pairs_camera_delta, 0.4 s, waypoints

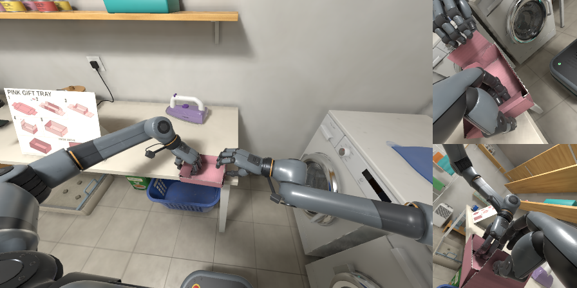R 29 89 541, -64 34 69, -67 -69 -28, 32, tips 17 22 124, 26 70 124, 6 70 124, -15 71 121. L -121 112 629, -13 70 71, -98 -21 3, 29, tips 17 -23 124, 26 -69 124, 6 -68 124, -15 -69 121. Base. Camera 537, 0 -72 -70

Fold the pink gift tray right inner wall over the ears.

R: position x=+60 y=+8 z=+11 rotation rx=+0.1 ry=-3.6 rz=-4.1 grip=-1 thumb thumb_x=+0 thumb_y=+2 thumb_z=+0 index index_x=+0 index_y=+0 index_z=+0 middle middle_x=+0 middle_y=+0 middle_z=+0 ring ring_x=-1 ring_y=+1 ring_z=+0 | L: position x=-1 y=+5 z=+5 rotation rx=+0.0 ry=+0.0 rz=+0.2 grip=-1 thumb thumb_x=+0 thumb_y=-2 thumb_z=+0 index index_x=+0 index_y=-4 index_z=+1 middle middle_x=+0 middle_y=-1 middle_z=+1 ring ring_x=+0 ring_y=+1 ring_z=+0 | base forward=+0 left=+0 turn_left=+0.0
